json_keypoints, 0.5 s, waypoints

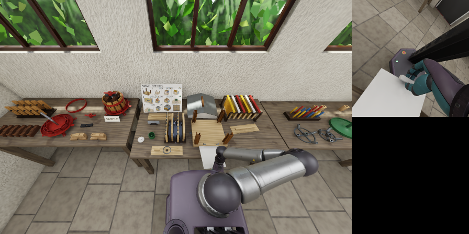R 262 -161 793, 31 2 -95, -95 -5 -31, 10, tips 14 34 124, 24 59 125, 6 59 125, -10 43 56, -22 42 51. Base. Head 0 52. Camera 17 152 1758, 61 0 -79, 0 -100 0
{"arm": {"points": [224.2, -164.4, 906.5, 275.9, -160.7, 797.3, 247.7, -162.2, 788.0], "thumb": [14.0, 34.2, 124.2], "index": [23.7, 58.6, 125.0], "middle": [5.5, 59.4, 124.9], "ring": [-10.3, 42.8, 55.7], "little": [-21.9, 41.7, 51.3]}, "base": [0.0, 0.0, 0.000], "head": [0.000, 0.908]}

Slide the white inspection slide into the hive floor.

{"arm": {"points": [227.1, -162.8, 906.9, 275.0, -159.4, 796.5, 256.1, -160.3, 790.1], "thumb": [15.8, 57.2, 115.2], "index": [21.5, 48.7, 120.7], "middle": [5.7, 48.8, 120.4], "ring": [-10.1, 41.9, 56.4], "little": [-21.2, 40.9, 52.2]}, "base": [0.1, 0.1, 0.000]}
